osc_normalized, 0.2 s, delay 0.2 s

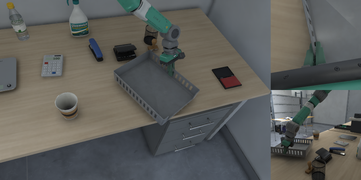R 405 308 59, 35 12 -93, 41 -91 4, 3. Camera 1006 -157 849, -55 25 -80, 30 95 9

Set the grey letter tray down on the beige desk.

[0.002, -0.002, -0.039, 0.017, 0.007, 0.003, 0.22]
